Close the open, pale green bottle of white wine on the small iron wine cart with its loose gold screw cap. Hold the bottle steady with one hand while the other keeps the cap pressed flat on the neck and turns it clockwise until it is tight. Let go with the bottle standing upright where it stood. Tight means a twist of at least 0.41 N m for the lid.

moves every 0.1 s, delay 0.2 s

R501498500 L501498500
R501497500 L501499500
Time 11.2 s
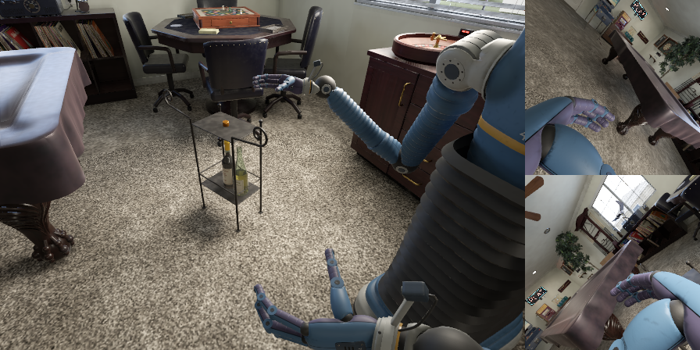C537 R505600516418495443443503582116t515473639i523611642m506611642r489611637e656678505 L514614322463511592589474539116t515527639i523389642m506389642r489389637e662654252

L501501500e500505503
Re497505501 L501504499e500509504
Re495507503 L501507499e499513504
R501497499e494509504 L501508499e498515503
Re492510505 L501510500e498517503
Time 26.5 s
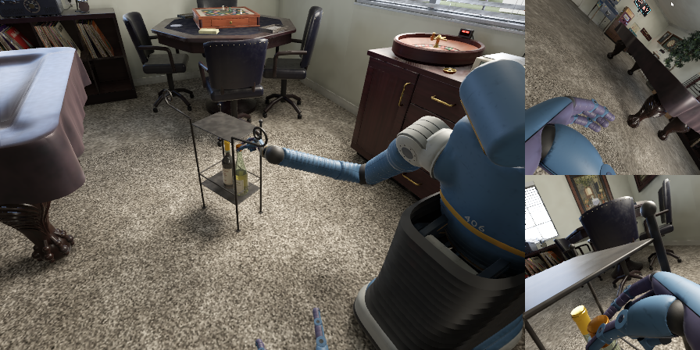C537 R474698564412537529526488596018t516517645i515564642m506537569r491535560e632717531 L514664322463511592589474539116t515527639i523389642m506389642r489389637e652724258

Rt500499500i500501500m500501500
R501499500m500501500
R503498499t499499500i500501500
R509498495500502500500t499498500i500501500m500499500
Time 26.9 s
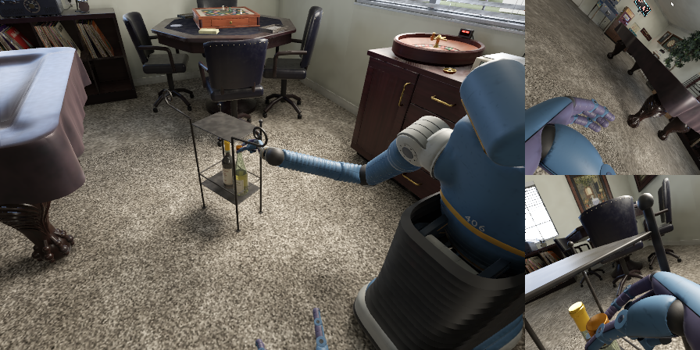C537 R474700564412537529526488596020t517517645i515565642m506537569r491535560e633718530 L514664322463511592589474539116t515527639i523389642m506389642r489389637e652724258

R514499491500505500500t499496500i500503500
R512501490500508500500t499493499i500507500m500500502r500499503e496511487
R506503491499510500500i500507500m500500503r500498506e487511487
R502503490499511499500m501497506r500497508
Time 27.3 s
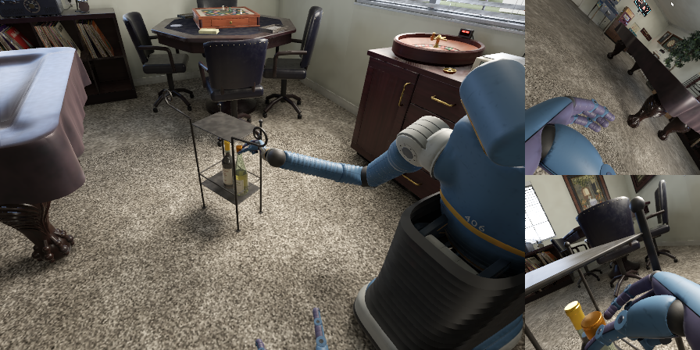C537 R478701562413538531529488595022t516515645i515567642m506537569r491535560e634720528 L514664322463511592589474539116t515527639i523389642m506389642r489389637e652724258

R501503490500511499500t499498500m500499505r500498506
R501503490500511499500m500500505r500499504
R502503491499511499500m500500503r500500502
R502503492499510499500m500500503
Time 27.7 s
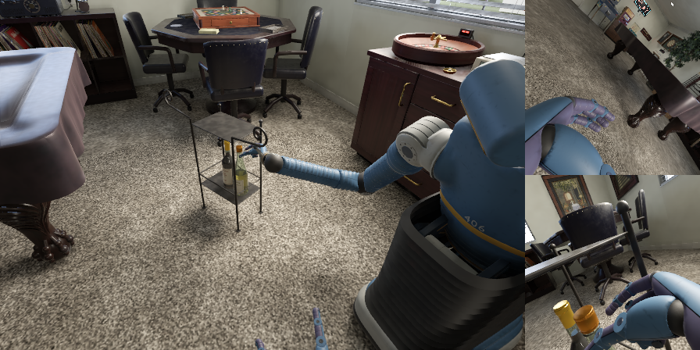C537 R479703559419539544543488590031t516509644i515574642m507536573r491532568e628725522 L514664322463511592589474539116t515527639i523389642m506389642r489389637e652724258

R501502494500508500500r500500501e486505491
R501500496500504500500m500500502
Rm500499502
hold
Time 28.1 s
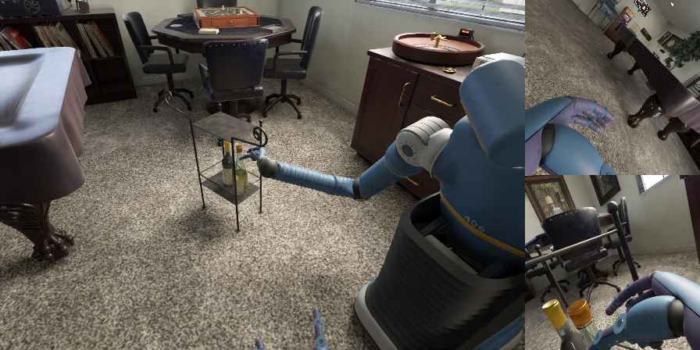C537 R480705556426540554555488583032t515508644i515574642m506536577r491532570e621728516 L514664322463511592589474539116t515527639i523389642m506389642r489389637e652724258

hold
Rt500499500i500502500m500500502
Rt499492500i501511502m500501515r500499506
Rt499478498i504524502m498516542r499504531
Rt500471496i507531500m498548558r498530557
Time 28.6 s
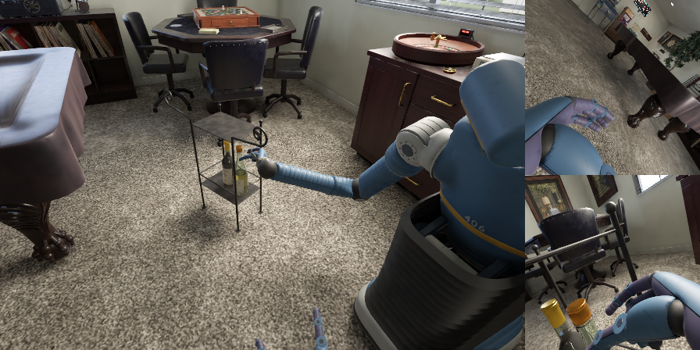C537 R480705556427540555556489582032t515508644i515574642m506536578r491531570e621728516 L514664322463511592589474539116t515527639i523389642m506389642r489389637e652724258

Rt501475495i506525498m500564547r497571558
Rt500484496i504514498m502557521r499573534
hold
Rm501514499r501520499
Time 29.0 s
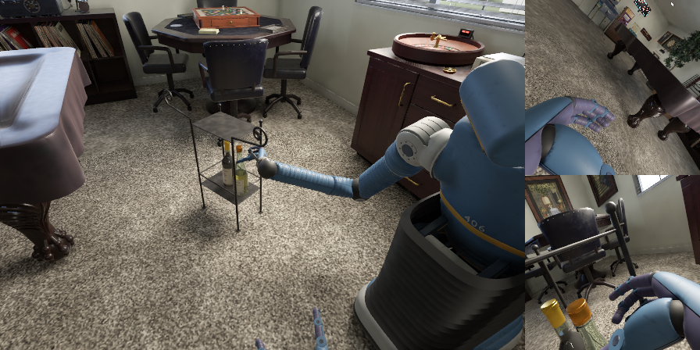C537 R480705556427540555556489582097t515481641i522606643m504578639r489560629e621728516 L514664322463511592589474539116t515527639i523389642m506389642r489389637e652724258

hold
R499505501499500499500t500503501i500496500m500498500r500498500
R497517503499498498500t500505502i500497500m500498500r500496500
R495529505498496498500t500518506i500489502m500493501e507501500
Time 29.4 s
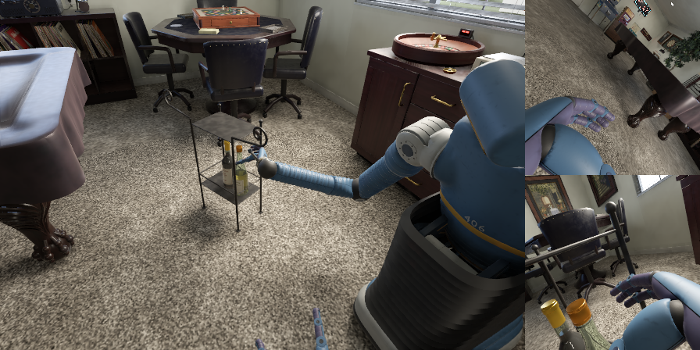C537 R480705556427540555556489582116t515473639i523611642m506610642r489611638e621728516 L514664322463511592589474539116t515527639i523389642m506389642r489389637e652724258

R494536507498495497500t500501501i500499500m500499500e509500502
R493538507498495497500i500500499e507499501
R493539507497494496500e506499501
R492538508497495497500t500499500i500499500m500497500r500497500e503500501
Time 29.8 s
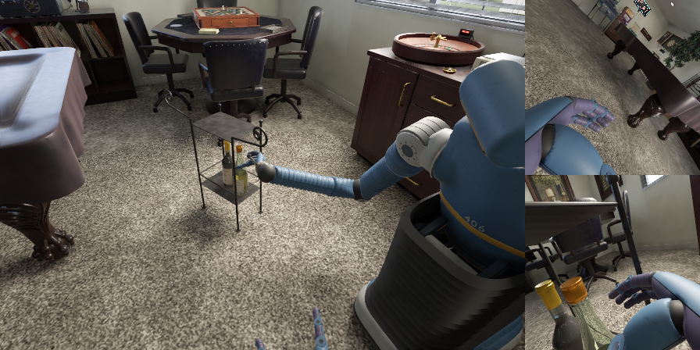C537 R478717558426544551552489585104t515485643i523603644m506605643r489607638e623729516 L514664322463511592589474539116t515527639i523389642m506389642r489389637e652724258

R491536508498496497500t500504501m500499500r500496500e499501500
R489531507499497498500t500510503i500496501m500498500e495501498
R488527507t500501500i500501500e491501497
R488525507t500509502i500495500m500496500r500496500e489501496
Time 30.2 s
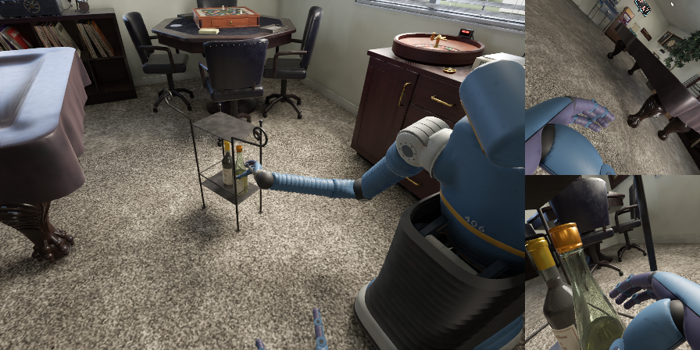C537 R475733560425549544546490588112t515478641i523605642m506605642r489606638e625729516 L514664322463511592588474539116t515527639i523389642m506389642r489389637e652724258

R489522507t500497499i500501499m500499500r500499500e489501496
R492514505t500500499i500497499m500496500r500497500
R497505502t500503500i500497500
Rt500522503i499486501m500492500
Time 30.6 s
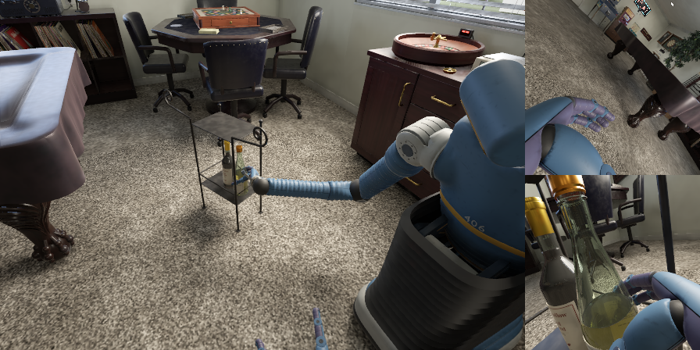C537 R469746564425550543544489589100t515487643i523601643m506602642r489601638e621729515 L514664322463511592589474539116t515527639i523389642m506389642r489389637e652724258

Rt500499499i500498500m500499500
Rt500505500i500495500m500497500r500496500
Rt500487497i501500499m500499500r500499500
Rt500497500i500496500m500495500r500496500
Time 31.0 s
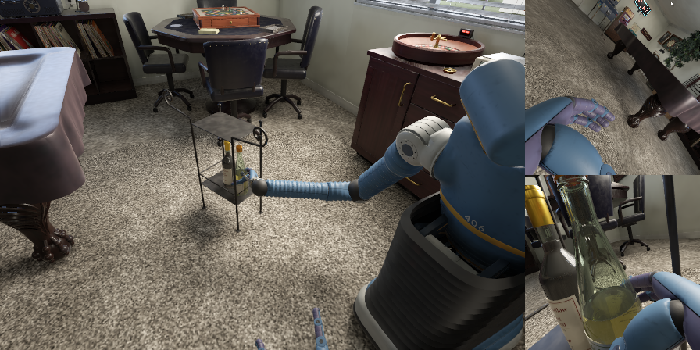C537 R468748564425550543544490589084t515496644i522594643m506597642r489600638e620729515 L514664322463511592589474539116t515527639i523389642m506389642r489389637e652724258

Rt500499500i500495500m500495500r500495500
Rt500508498i500495500m500495500
Rt500505498i500495500m500495500r500495500
Ri501500500m500500499r500495500
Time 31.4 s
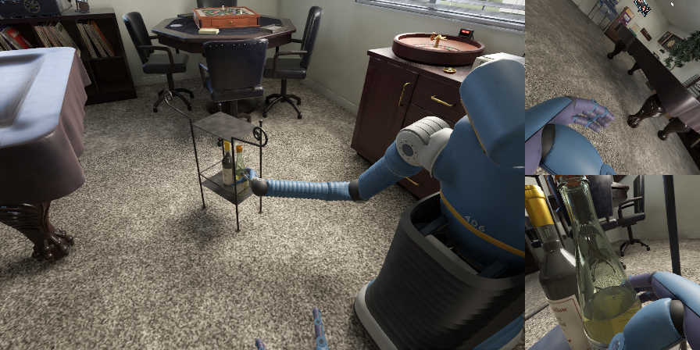C537 R468748564425550543544490589089t515489644i523591642m506593642r489596638e620729515 L514664322463511592589474539116t515527639i523389642m506389642r489389637e652724258

Ri500501500m500501500r500495500
Rt501506502i500497500m500498500r500500499
Rt501525508i499485499m500491500r500498500
Rt501542507i498475497m500485498r500495500
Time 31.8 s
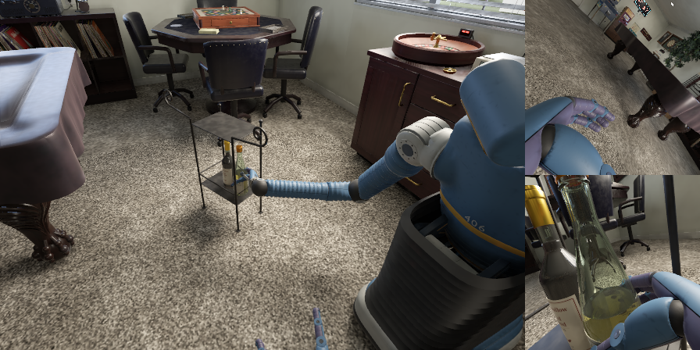C537 R468748564425550543544489589090t515487640i523590642m506593642r489593638e620729515 L514664322463511592589474539116t515527639i523389642m506389642r489389637e652724258

Rt501547502i498472495m500483497r500492500
Ri498472495m499483497r500491499
hold
Rr501491499
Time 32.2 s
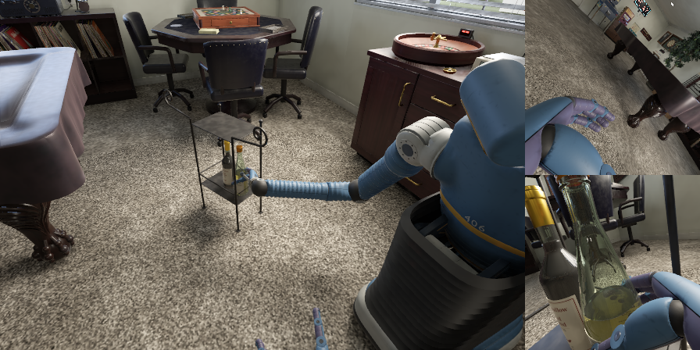C537 R468748564425550543544489589072t514502647i523587642m506591643r489593638e620729515 L514664322463511592589474539116t515527639i523389642m506389642r489389637e652724258

Rt502540501
hold
R502493499500500501500
R503485498502500503500
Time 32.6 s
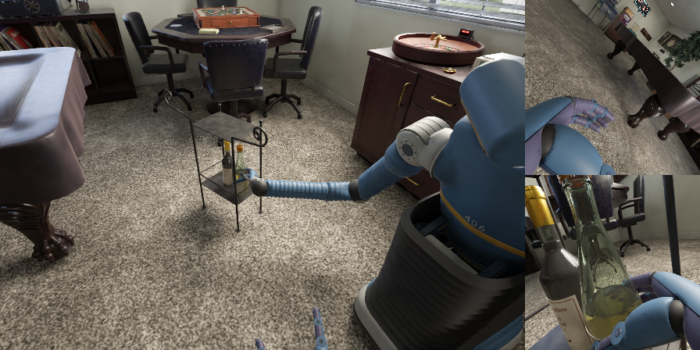C537 R468748564425550543544489589076t514499645i523589642m506592643r489594637e620729515 L514664322463511592589474539116t515527639i523389642m506389642r489389637e652724258

R505477496504500505500
R506474494505500506500t504540500i499473495m500485496r501493500e508499502
R507474494506500506500
R507480494506500507500
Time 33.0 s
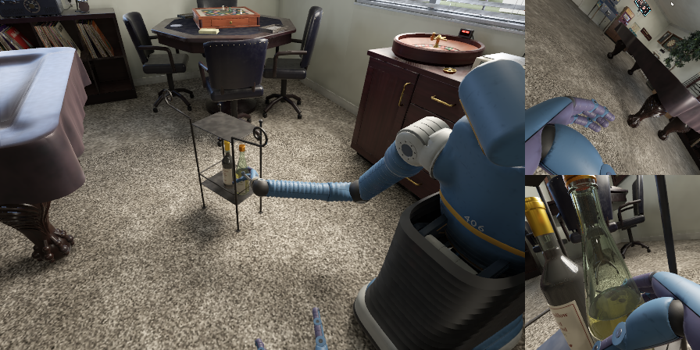C537 R469746564424547544544489589072t512503646i522588642m505591643r489594637e621730514 L513664322463511592589474539116t515527639i523389642m506389642r489389637e652724258

R507484494506500507500
R508486494506500507500
R508480494506500506500
R508474493505500505500e506499503
